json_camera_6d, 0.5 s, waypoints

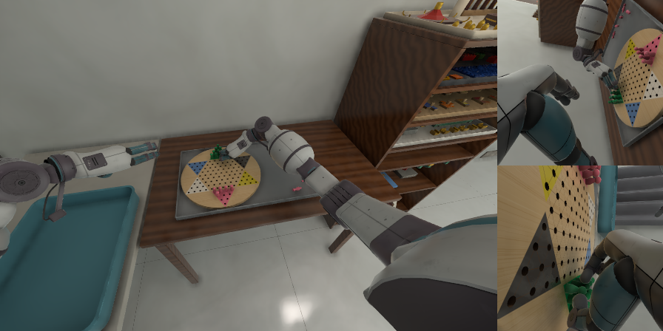R -120 -66 942, -61 8 79, -63 56 -54, 11, tips 25 36 133, 26 79 136, 9 56 84. L -373 -17 595, -10 -9 99, -92 38 -6, 119, tips 21 14 152, 30 -130 154, 6 -130 154. Base. Camera 685, 0 -69 -72
{"right": {"position": [-0.120, -0.066, 0.942], "rotation": [0.488, 0.822, 0.293, -0.625, 0.563, -0.540], "gripper": 0.011, "thumb": [0.025, 0.036, 0.133], "index": [0.026, 0.079, 0.136], "middle": [0.009, 0.056, 0.084]}, "left": {"position": [-0.373, -0.017, 0.595], "rotation": [0.371, 0.920, 0.122, -0.923, 0.381, -0.063], "gripper": 0.119, "thumb": [0.021, 0.014, 0.152], "index": [0.030, -0.130, 0.154], "middle": [0.006, -0.130, 0.154]}, "base": [0.000, 0.000, 0.000]}

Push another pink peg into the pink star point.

{"right": {"position": [-0.120, -0.066, 0.940], "rotation": [0.488, 0.822, 0.293, -0.625, 0.563, -0.540], "gripper": 0.009, "thumb": [0.024, 0.038, 0.133], "index": [0.026, 0.080, 0.136], "middle": [0.008, 0.055, 0.092]}, "left": {"position": [-0.373, -0.017, 0.595], "rotation": [0.371, 0.920, 0.122, -0.923, 0.381, -0.063], "gripper": 0.119, "thumb": [0.021, 0.013, 0.152], "index": [0.030, -0.130, 0.154], "middle": [0.006, -0.130, 0.154]}, "base": [0.000, 0.000, 0.000]}
